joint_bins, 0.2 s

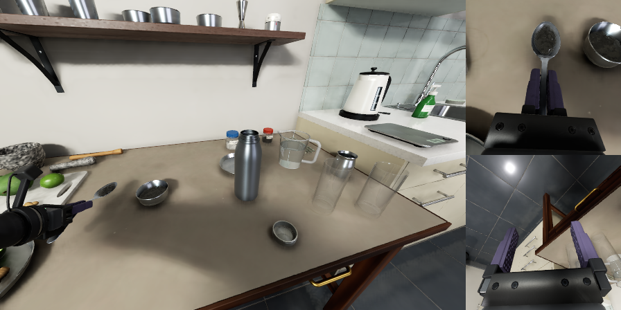R joints -3 132 40 98 -46 101 -148, 321 -232 238, 0 0 -100, 0 100 0, 68. L joints 86 139 -102 113 132 -4 139, 214 525 57, 79 38 -47, 43 -90 0, 9. Torso joints 197. Camera 157 46 364, 76 44 -48, 50 -87 0

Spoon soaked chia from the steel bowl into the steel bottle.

128 128 128 128 128 128 128 255 157 129 139 112 127 75 109 0 128
